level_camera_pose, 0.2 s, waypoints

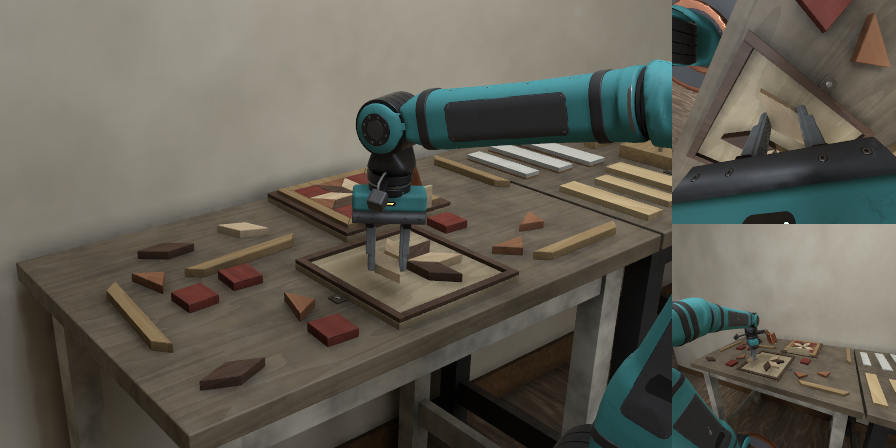R 80 553 1186, -1 100 -1, -100 -1 4, 37. Base. Camera 615, 0 38 92, 100 0 0
R520638546499600499400499504037 B500500500

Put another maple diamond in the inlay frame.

R532640552500600500401500512027
